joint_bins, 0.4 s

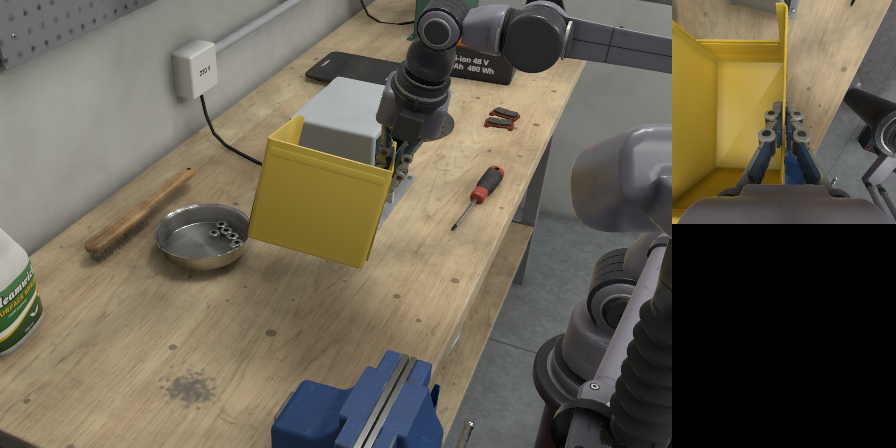R joints -2 -25 89 -8 75 -100, 319 -23 1104, 27 -13 -96, -94 -24 -23, 2. Camera 40 770 1599, 33 -75 -56, -91 -42 2

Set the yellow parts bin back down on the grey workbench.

103 98 134 85 138 118 0
